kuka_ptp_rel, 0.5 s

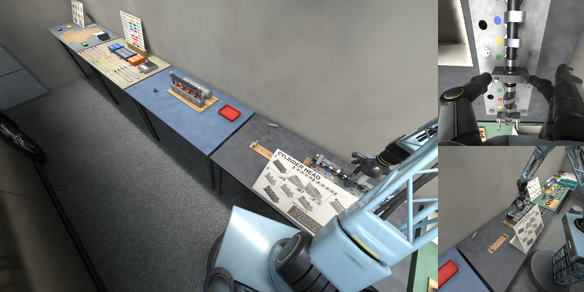R joints 26 38 -7 111 9 31 -18, 581 -328 157, 0 0 -100, 93 -37 0, 76, tips 0 -52 176, 30 102 174, 0 48 178, -30 95 176. Torso joints 638. Base. Camera 8 228 938, 54 20 -82, 35 -94 0

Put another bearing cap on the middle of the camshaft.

PTP_REL {A1 0.05, A2 0.26, A3 0.06, A4 -0.05, A5 0.04, A6 -0.20, A7 -0.04}
GRIP(62.1)
SET_thumb({thumb_x 0.0, thumb_y -10.2, thumb_z 1.1})
SET_index({index_x 0.0, index_y -4.7, index_z 3.9})
SET_middle({middle_x 0.0, middle_y 14.3, middle_z 2.9})
